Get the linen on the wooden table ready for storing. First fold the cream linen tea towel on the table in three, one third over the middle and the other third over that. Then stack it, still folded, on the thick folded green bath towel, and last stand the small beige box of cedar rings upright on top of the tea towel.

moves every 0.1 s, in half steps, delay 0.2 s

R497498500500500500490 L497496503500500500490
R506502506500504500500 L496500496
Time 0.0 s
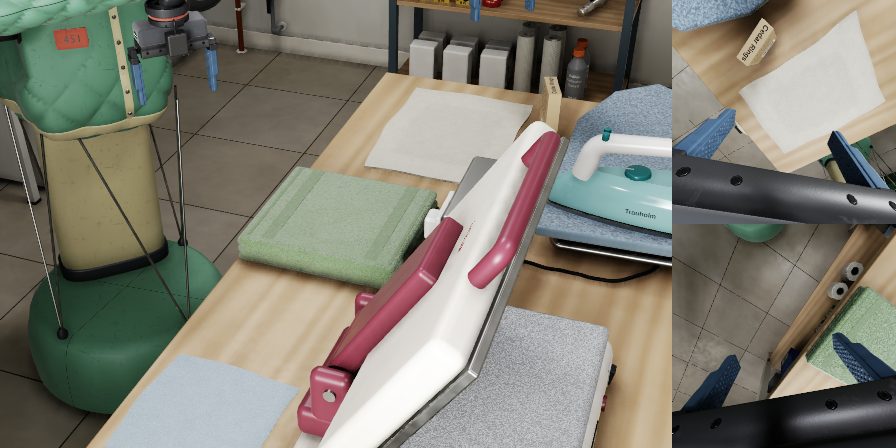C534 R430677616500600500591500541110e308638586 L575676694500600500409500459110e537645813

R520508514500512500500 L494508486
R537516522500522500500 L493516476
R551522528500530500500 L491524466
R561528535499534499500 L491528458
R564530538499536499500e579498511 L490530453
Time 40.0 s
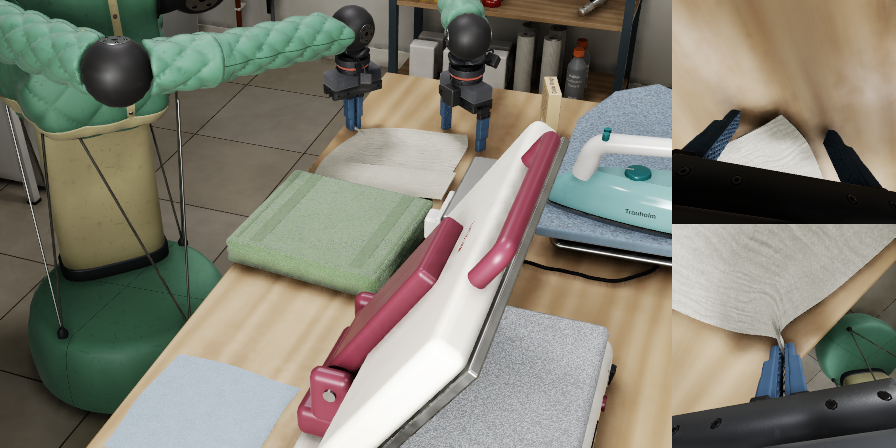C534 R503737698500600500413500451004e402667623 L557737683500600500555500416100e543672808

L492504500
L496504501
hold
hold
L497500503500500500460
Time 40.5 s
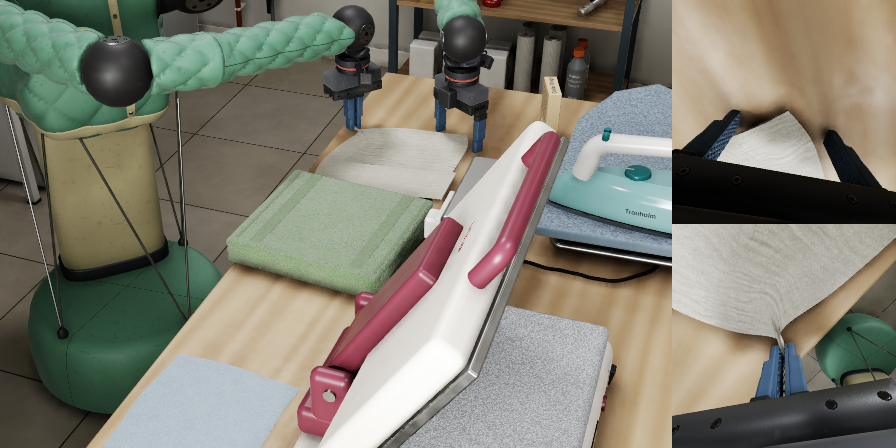C534 R503737698500600500413500451004e402667623 L556738683500600500559500419100e543672808

L497500503500500500460
L497500503500500500460
L497500500500500500460
L497500500500500500490
L499500501500500500490
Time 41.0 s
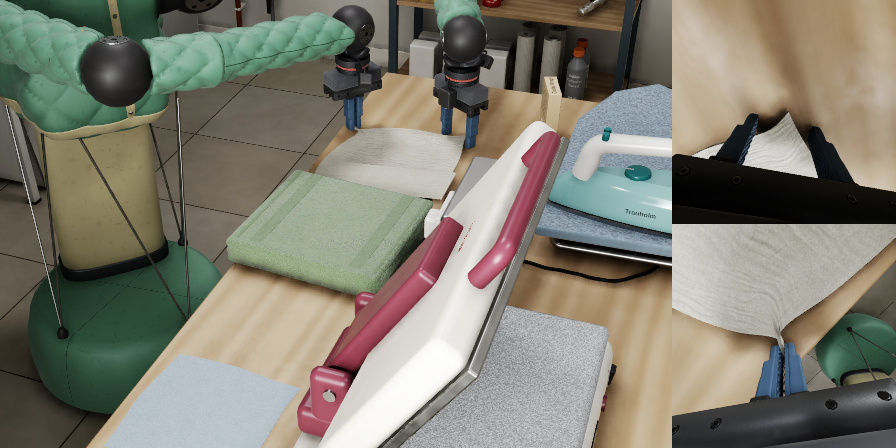C534 R503737698500600500413500451004e402667623 L555738683500600500559500419060e543672808

L499500501499500499490
L499500501499500499490
L499500501500500500490
L499500501500500500490
L499500501500500500490
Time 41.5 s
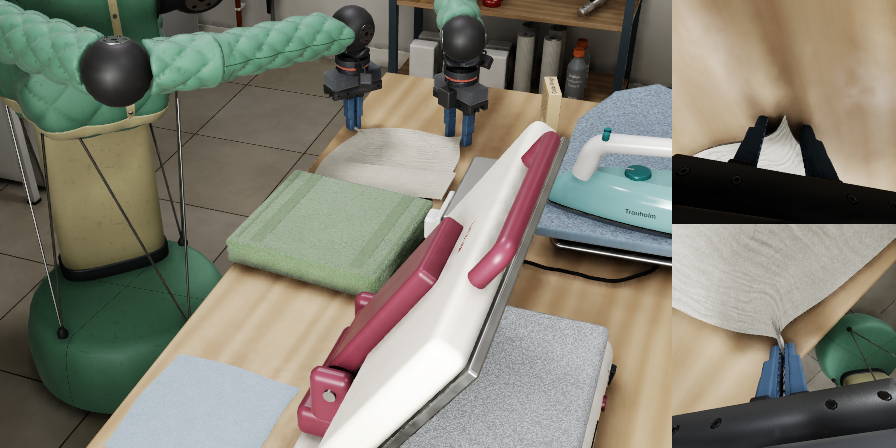C534 R503737698500600500413500451004e402667623 L555738683500600500559500419040e543672809

L497500503500500500490
L497500503500500500490
L497500500500500500490
L497500500500500500490
L497500500500500500491
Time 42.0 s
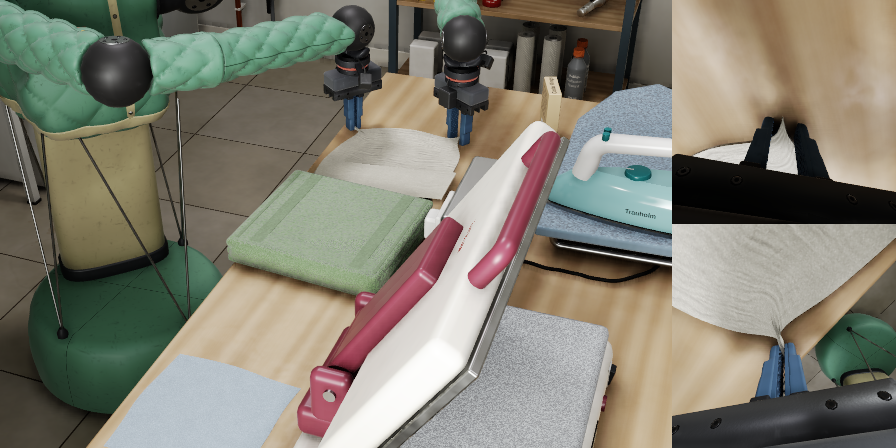C534 R503737698500600500413500451004e402667623 L556738683500600500559500419020e543672808

L499500501500500500490
L499500501500500500495
L497500503500500500495
hold
hold
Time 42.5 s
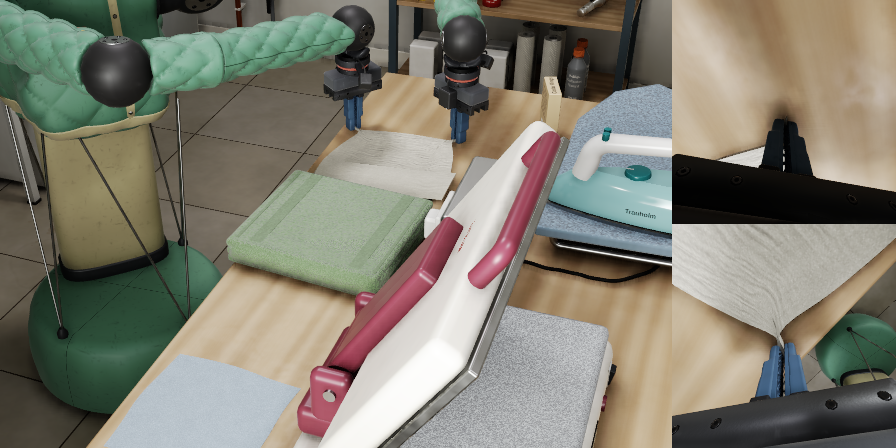C534 R503737698500600500413500450004e402667623 L555738683500600500559500419004e543671808

L499500501
hold
hold
hold
hold
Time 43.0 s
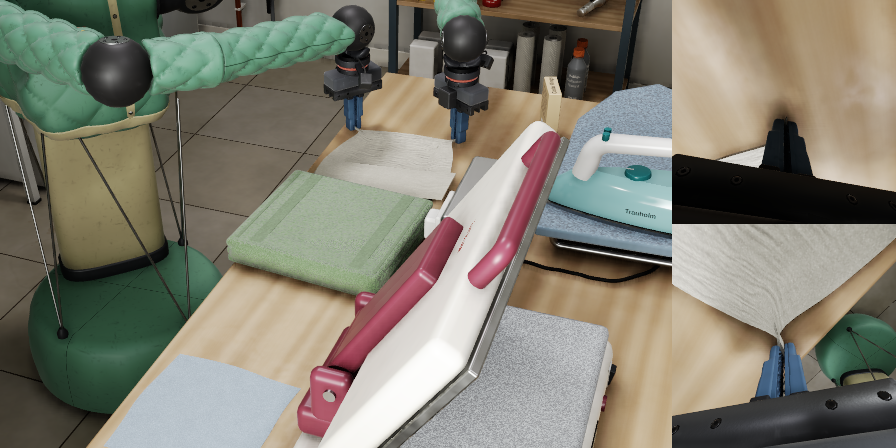C534 R503737698500600500413500450004e402667623 L555738683500600500559500419004e543671808

hold
hold
hold
hold
hold
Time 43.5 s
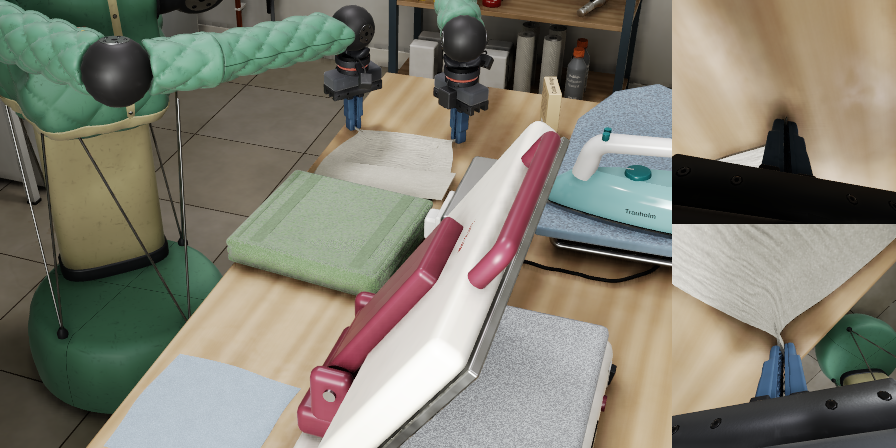C534 R503737698500600500413500450004e402667623 L555738683500600500559500419004e543671808

hold
hold
hold
hold
hold
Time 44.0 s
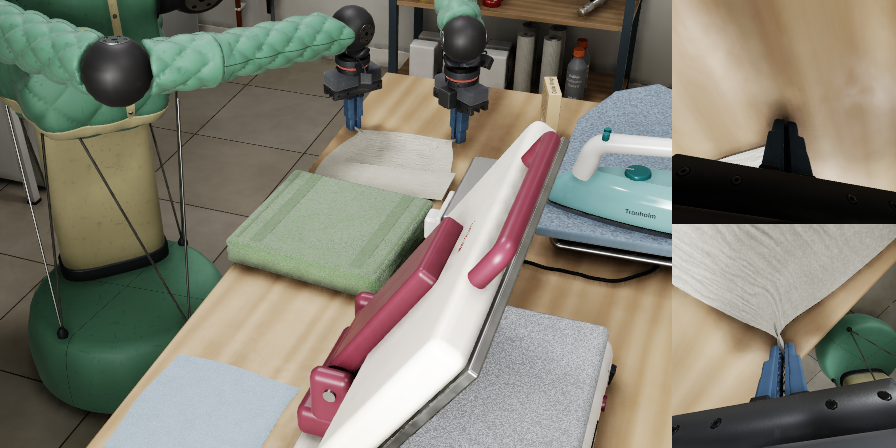C534 R503737698500600500413500450004e402667623 L555738683500600500559500419004e543671808

hold
hold
hold
hold
hold
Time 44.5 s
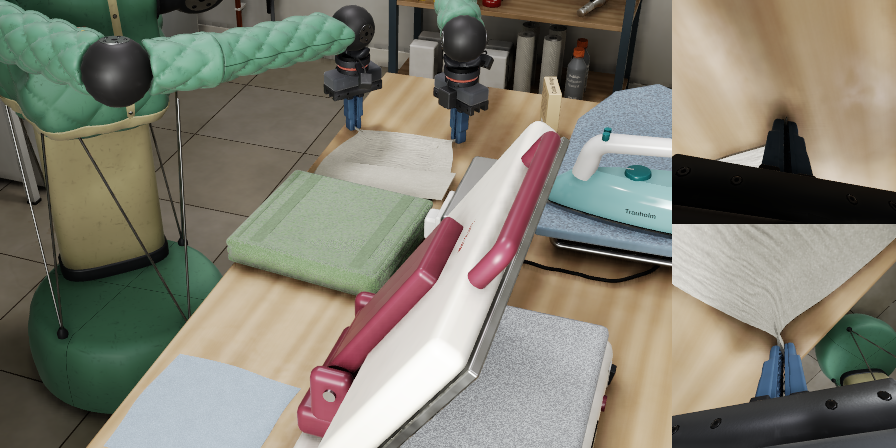C534 R503737698500600500413500450004e402667623 L555738683500600500559500419004e543671808

hold
hold
hold
hold
hold
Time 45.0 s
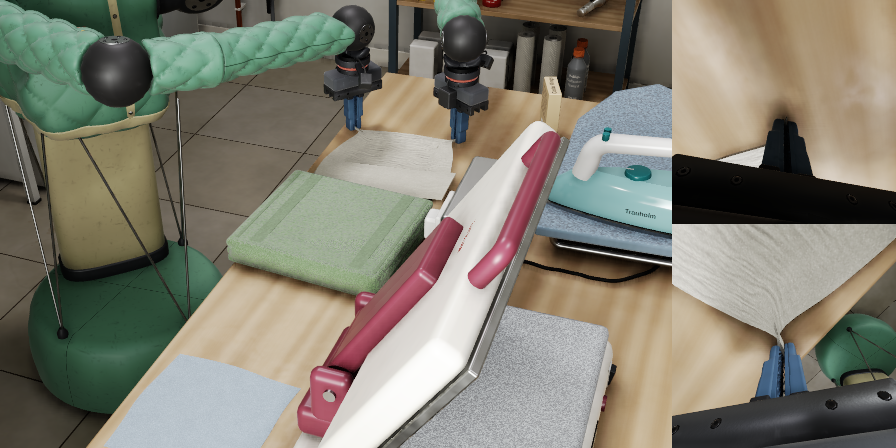C534 R503737698500600500413500450004e402667623 L555738683500600500559500419004e543671808

hold
hold
hold
hold
hold
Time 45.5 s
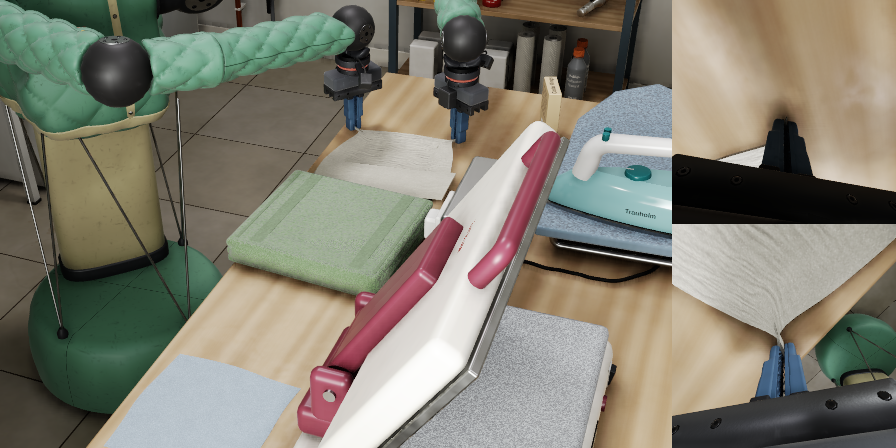C534 R503737698500600500413500450004e402667623 L555738683500600500559500419004e543671808

hold
R497490500507502499500 L497490500506504497500
R496478499516502496500 L499478499514508494500
R494464494524502493500 L499462496523512494500
R490454493528502491500 L499450493530514493500
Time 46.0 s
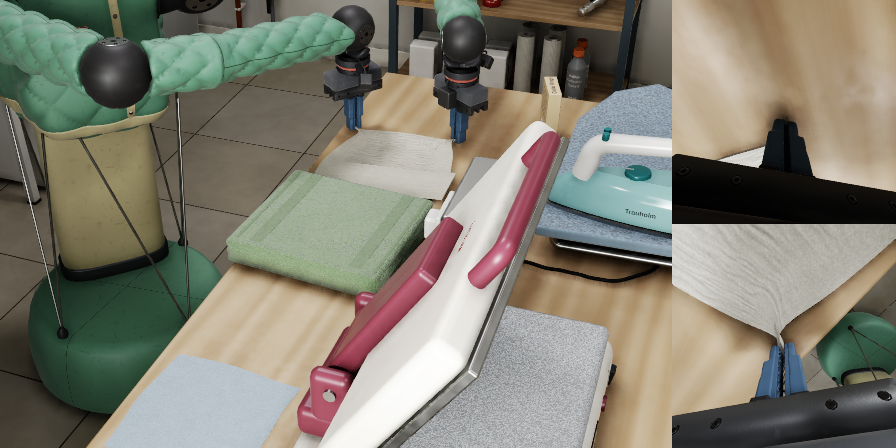C534 R503737698501600503413502451004e402668623 L555737683501600503557502418004e543670807

R490448493534502491500 L499444493534512491500
R490444490537500491500 L498442490535510490500
R490446490537500491500 L498444487535506490500e496408401
R490446487534500491500 L500444486534502491500
R490452487530500493500 L500450486528500491500
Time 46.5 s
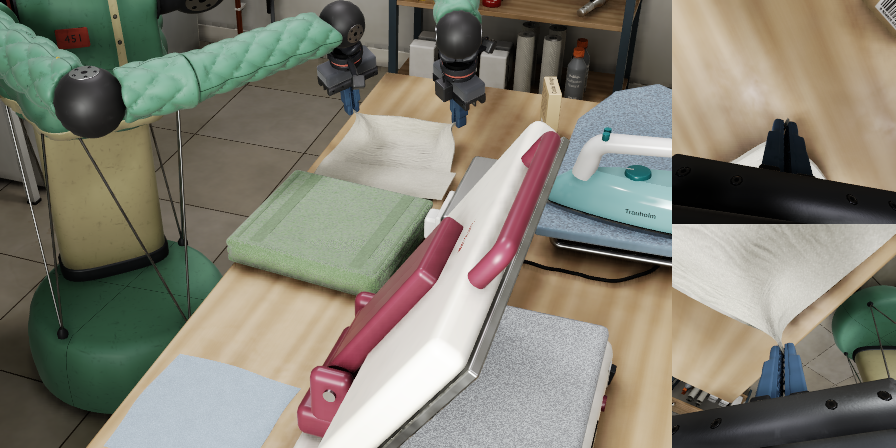C534 R502725696509595529414522455004e392676613 L555725681508595529550521416003e544647791

R490460490525500494500 L498456487525500491500
R491470494518500496500 L497468492518500493500
R491476497514500497500 L499474493514500494500
hold
hold
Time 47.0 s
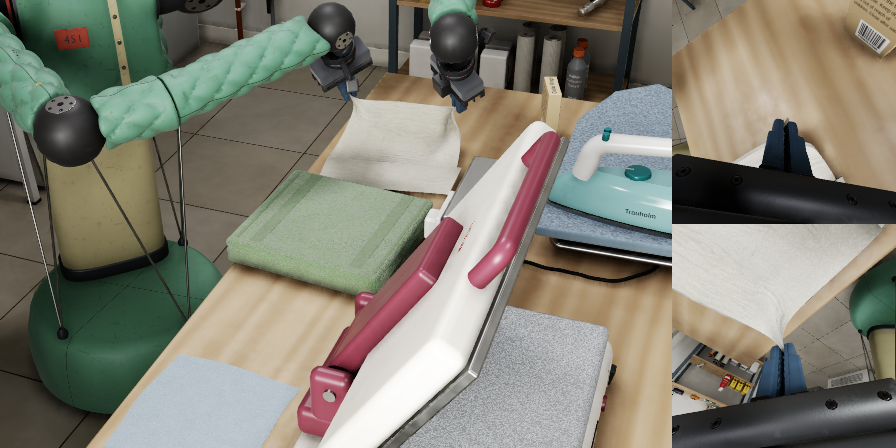C534 R501716693514586549415536461004e384685607 L555716678514586549551536422004e542631773

R494496503
L501494501
R496496501501500501509
hold
R493496501501500501509
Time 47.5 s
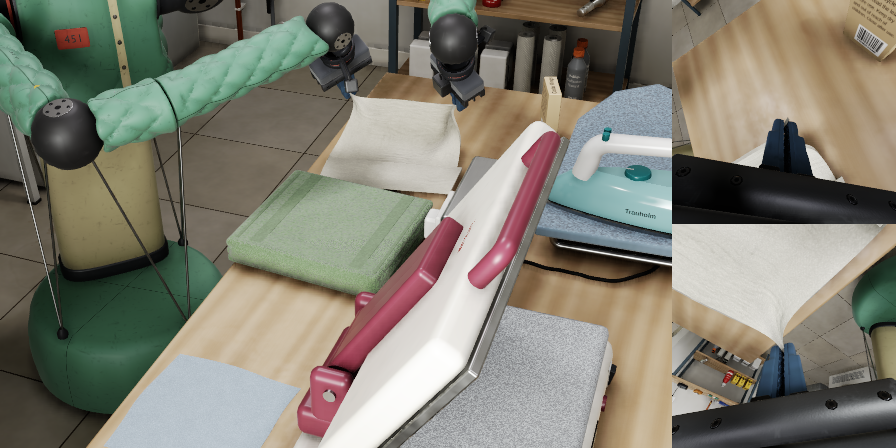C534 R501715692515585551415537462004e382686606 L555715677514585551552538423004e541629771

R492496503500498500500 L501494499
R492496503500498500509 L506494497
R492494503501498501500 L508492497
R492494503501498501509 L510492498
R490496504501500501509
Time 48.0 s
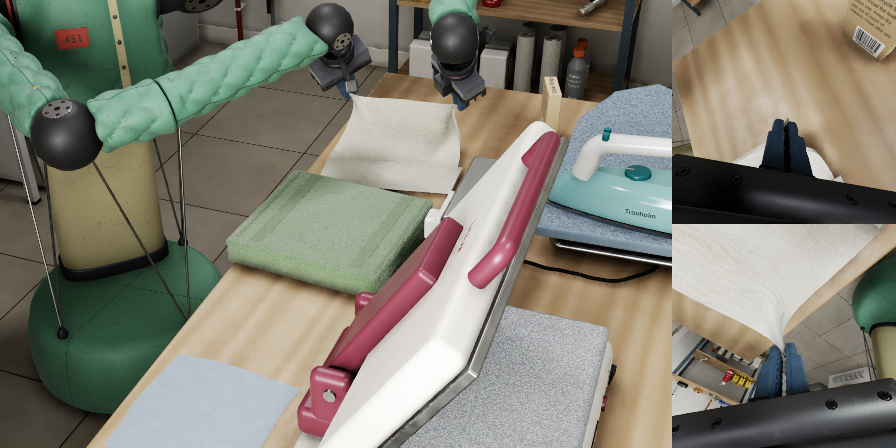C534 R501714692515585551416538462006e382687606 L555715677514585551552538423004e541629770

R492496506501500501509
R493496504500500503509
R493496504500500503509
R492498503500500503509
R493498501501498501509
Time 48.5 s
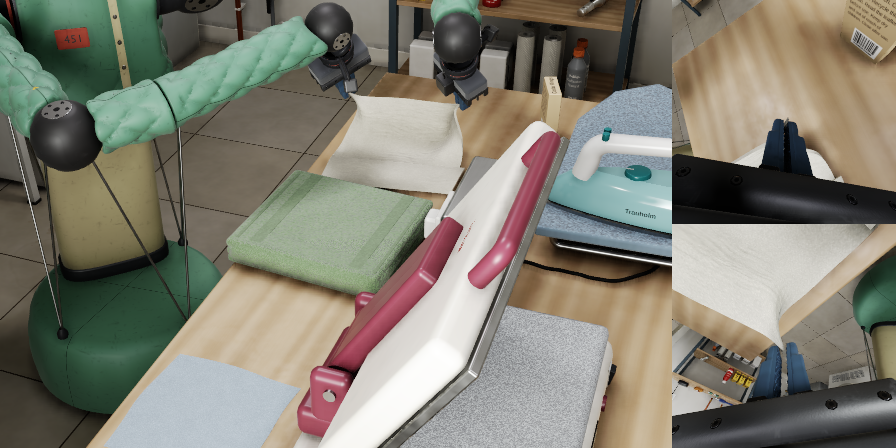C534 R501714693515584551416538462009e382687606 L556714677514585551552538423004e541629770

R494496503501498501509
R494496503500500503509
hold
R493496504500500500509
hold
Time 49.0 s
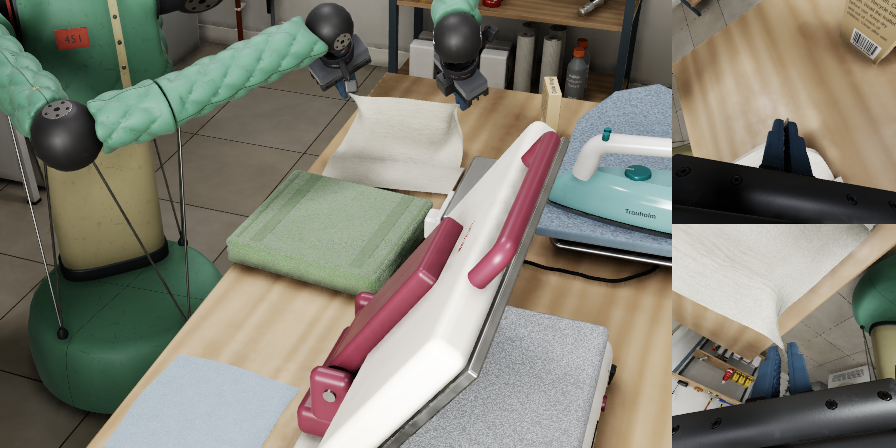C534 R500714692515584552416538462010e382687606 L556714677514585551552538423004e541629770

R493496501501500501509
hold
hold
hold
hold
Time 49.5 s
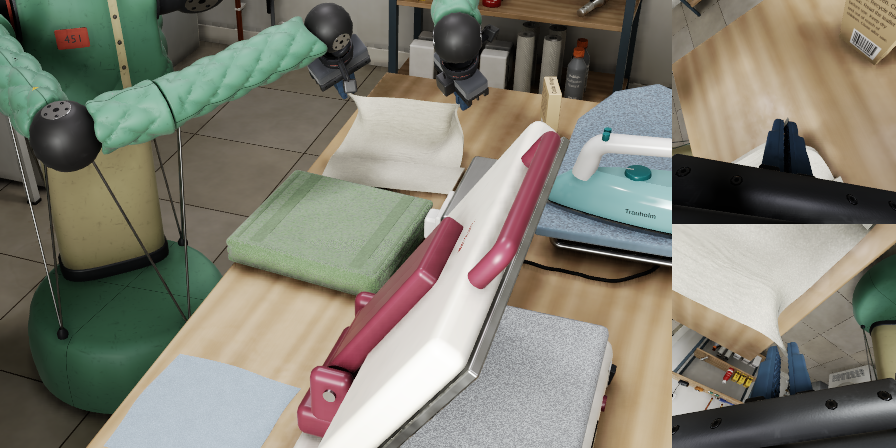C534 R500714692515584552416538462011e382687605 L556714677514585551552538423004e541629770

R494496503497492497500 L500494500501506501500
R494498503496486493500 L500494500501514507500
R494498503497478489500 L501496499504522513500
R494498503497472486500 L503496500504528516500
R493496501494470483500 L503496500504532518500
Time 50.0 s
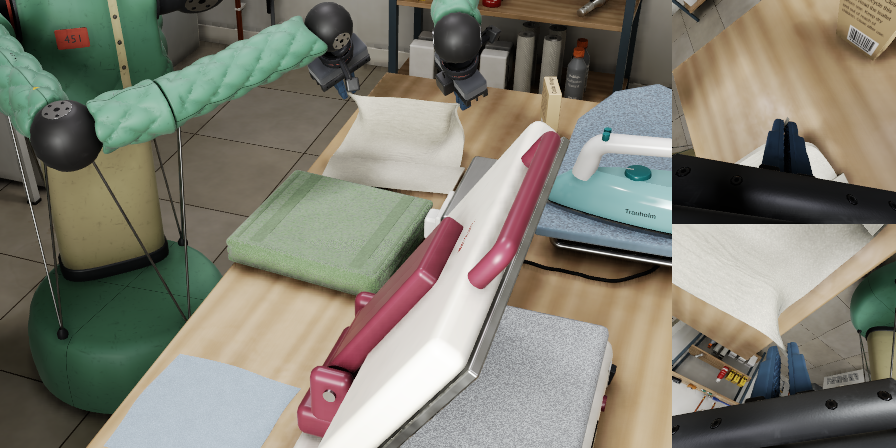C534 R500714693515585551420540456010e382687606 L556714677514585551545540420004e541629770

R493496501493470482500 L500494500504534518500e497494483
R494496503493468482497 L499496501506534520500e493480476
R496496501494468483500 L497494500506532520500
R496496501497476486500 L500494500504524516500
R497498500499488493497 L499498501501512507500
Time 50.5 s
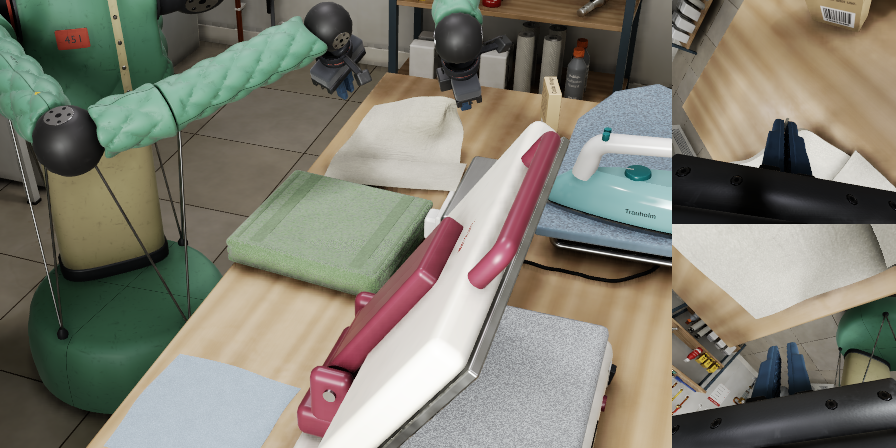C534 R499714693513585551442548435007e382690606 L557714677515585551514549414003e541627769

hold
hold
hold
hold
hold
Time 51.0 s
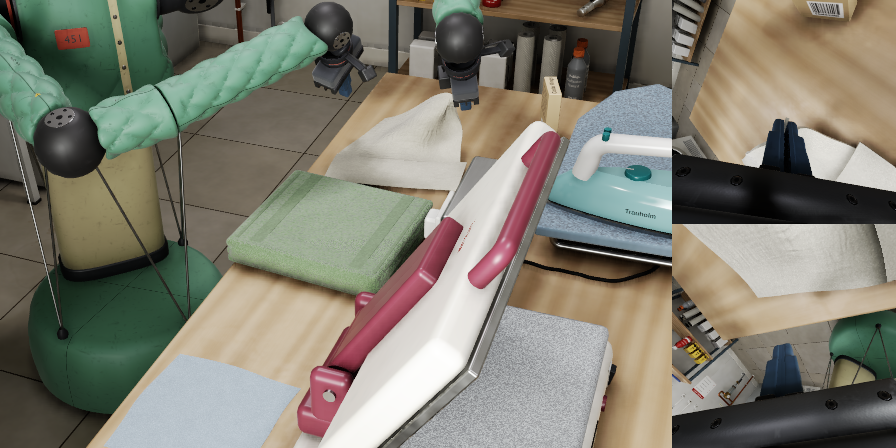C534 R499714693513585551450550430000e383691606 L557714676514585550504550414003e541627769

hold
hold
hold
hold
hold
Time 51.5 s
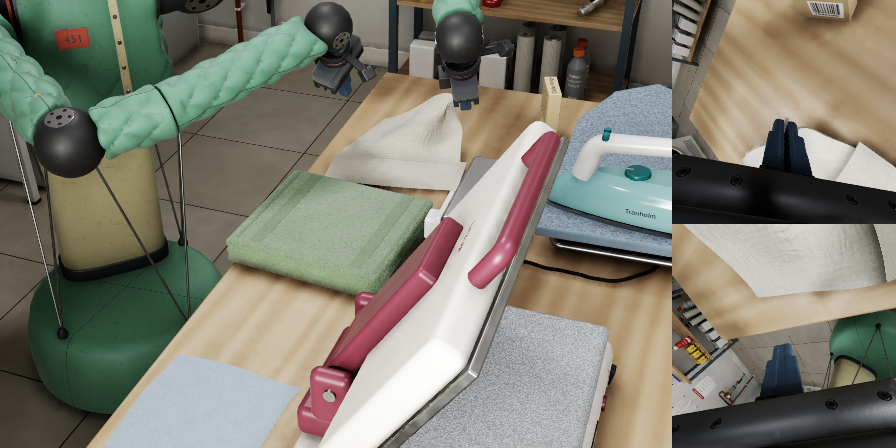C534 R499714693513585551449550430000e383691606 L557714676514585550504550414003e541627769

hold
hold
hold
R499500504496504501540 L499504507494496500500
R503504508490510504540 L503512514489492500500
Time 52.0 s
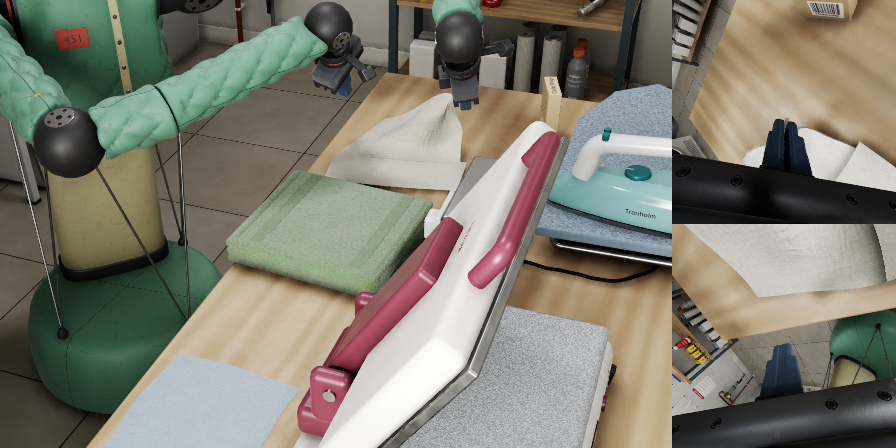C534 R499714693513585551449550430000e383691606 L557714676514585550504550414003e541627769

R507508513485514507540 L506522523483486500500
R509510514482518510540 L509526528480482500500
R507512513479522513536 L507530530476480499500
R506512514477522512500 L506530528476480499500
R507510515477522512500 L506532525476478499500
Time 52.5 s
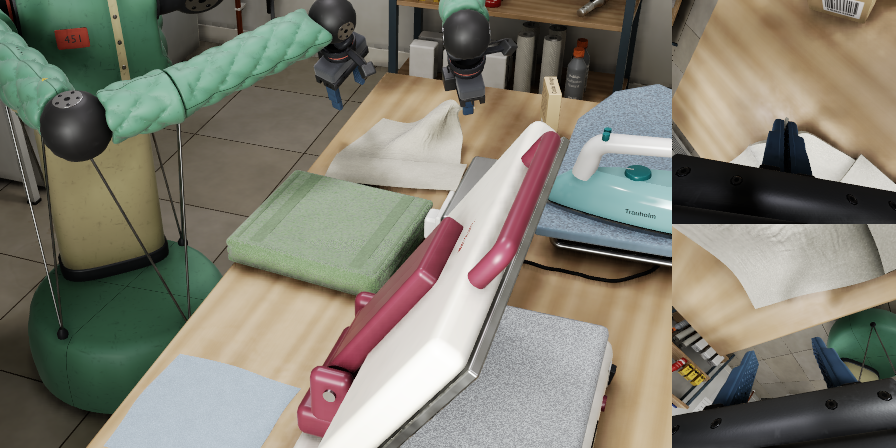C534 R501717695513591540439539431075e386684608 L559720681509591540514539409003e542634779

R509512517477522512500 L503530523476478499500
R509512517477522512500 L500528520476476499500
R507512518479520510500 L499526518477476500500
R506510514480520512500 L497524517477476500500
R504508513480520512500 L494522514477476500500
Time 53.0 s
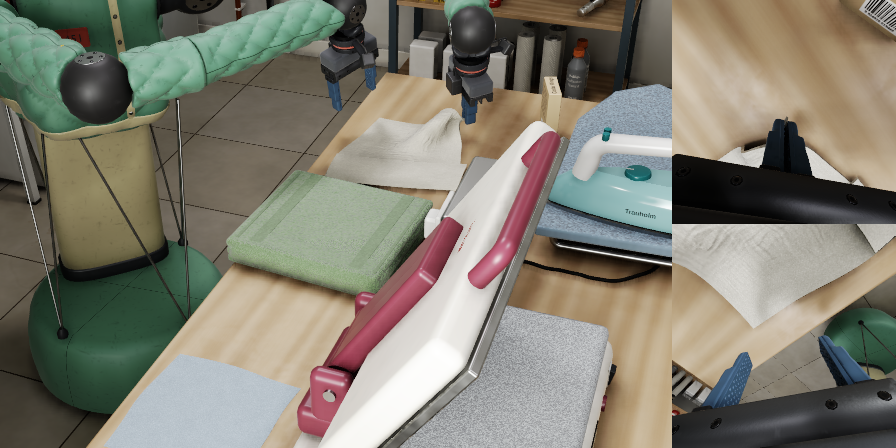C534 R504721699508598518422518439080e395671616 L561729687504598521533519408003e544653798

R504508513482518510500 L493522513479478502500
R504506513485514507500 L489518511482482502500
R503504508489510506500 L486512509486486500500
R500502506493508504500 L489506506492490500500
R499500504 L492500503494494500500
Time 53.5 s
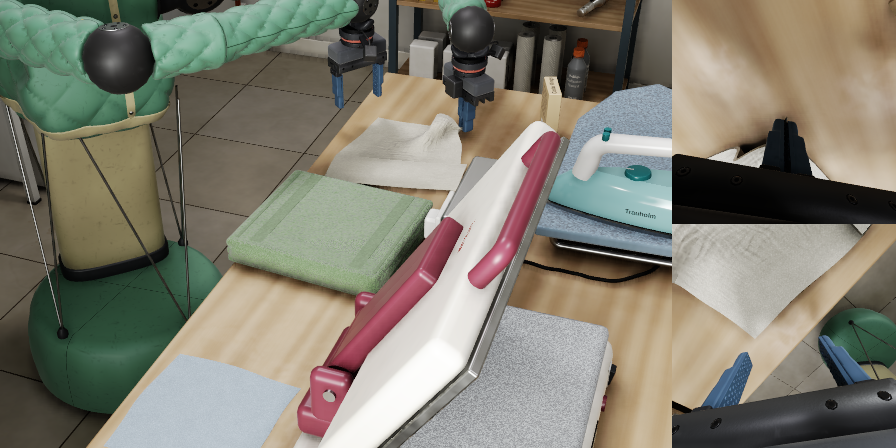C534 R506724702501600502413502451080e403662625 L559735690501600503550503414003e542678812

hold
L496496501
hold
R499498499
R503508486
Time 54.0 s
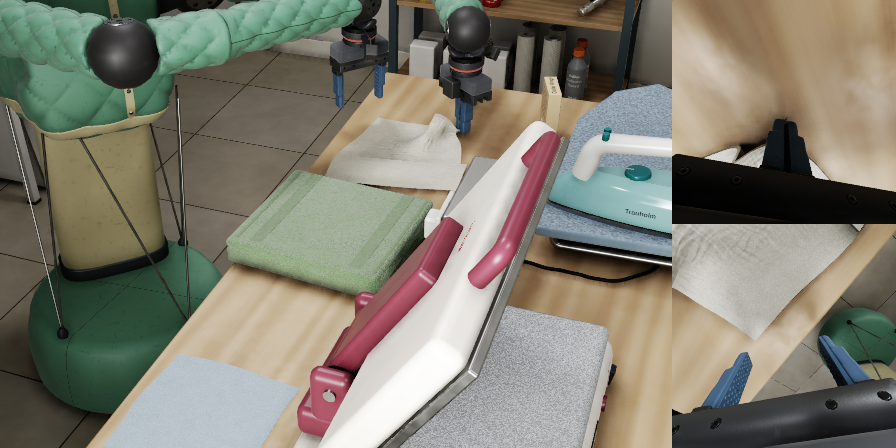C534 R506724703500600500412500453080e405661627 L558736690500600500553500415003e541685815

R507520470 L497496503
R511532460499500499500
R511536460
R507536473
R501530487
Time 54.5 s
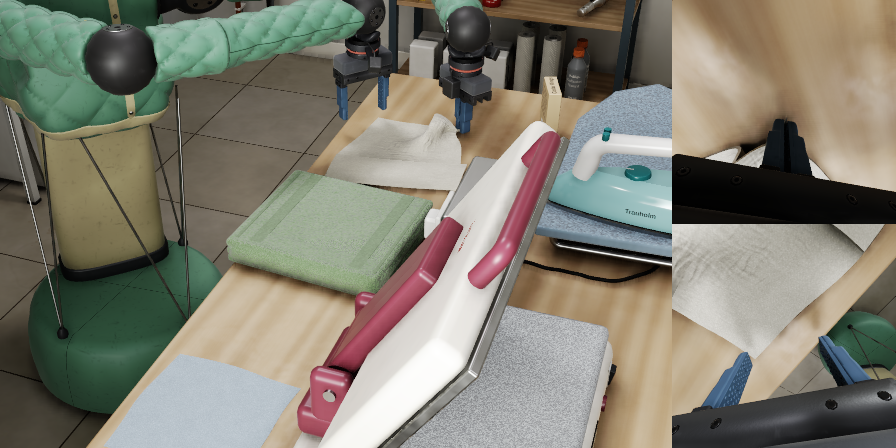C534 R508730696500600500412500453080e404663626 L558736690500600500553500415003e541686815

R499524496
R499514499
hold
hold
hold
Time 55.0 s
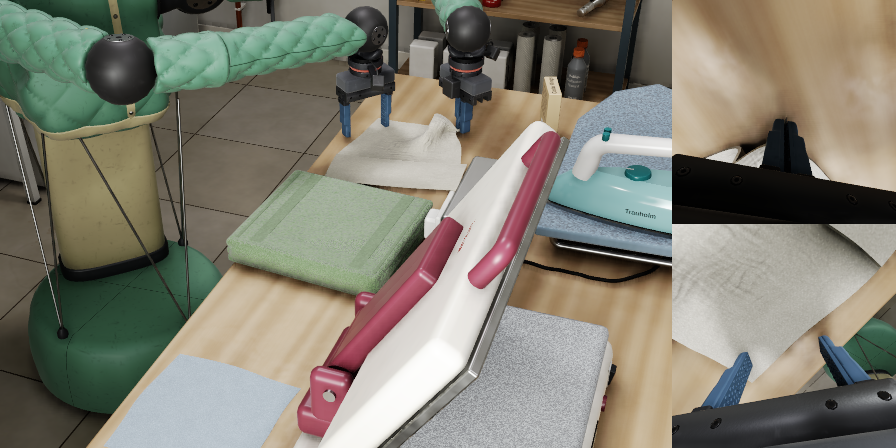C534 R509736694500600500412500453080e404667625 L558736690500600500553500415003e540686815

R489500503
R479498504
R469498503500502500500
R463500503
R465500505 L497496500
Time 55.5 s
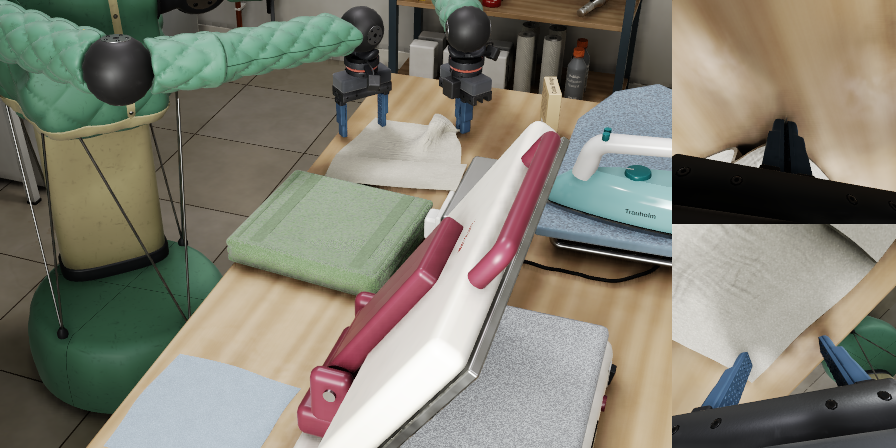C534 R507736694501600500412500453080e403667624 L558736690500600500553500415003e541686815

R468500507
R475500503
R482500502
R487500502 L497496503
hold
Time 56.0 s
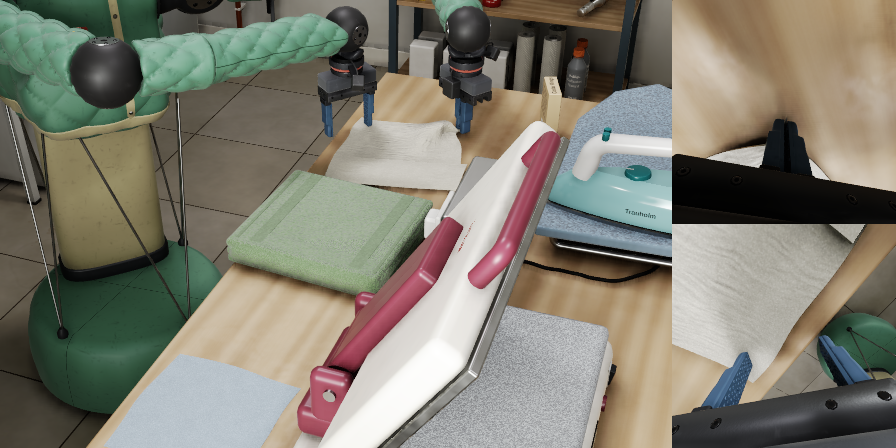C534 R500736695501600500411501454080e399666620 L558736690500600500553500415003e541685815

hold
hold
L499496501500506500500
L500496503500514500500
L501498504500520500500
